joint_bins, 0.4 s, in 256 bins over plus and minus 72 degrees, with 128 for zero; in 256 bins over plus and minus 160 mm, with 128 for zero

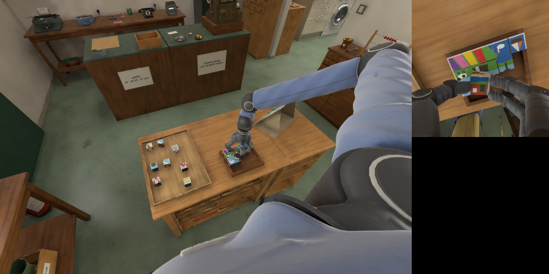R joints 84 68 -121 110 -56 -14 -114, 557 -495 107, 0 0 -100, -46 -89 0, 32, tips 0 -29 159, 15 26 160, -15 26 160. Torso joints 909. Base. Head -28 50. Camera 123 -46 959, 56 -30 -77, -47 -88 0

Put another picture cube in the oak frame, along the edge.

132 137 124 118 132 135 81 29 128 128 128 128 128 128 128 128 128 129 128 128 128 128 128
